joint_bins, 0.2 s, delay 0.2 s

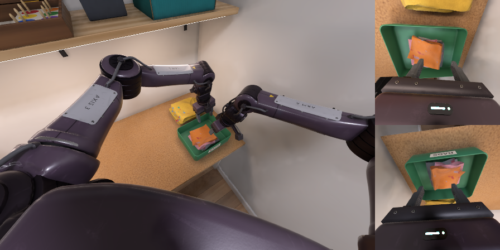R joints 87 27 -100 94 -63 -12 109, 528 -38 177, 23 18 -96, -71 71 -4, 70. L joints 92 11 -110 61 -64 16 9, 597 39 174, 3 -17 -99, 71 -69 14, 70. Torso joints 808. Base. Camera 129 18 729, 57 15 -81, 26 -97 0

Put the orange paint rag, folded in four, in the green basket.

129 131 131 143 122 124 139 198 131 143 133 155 125 119 138 198 128 128 128 128
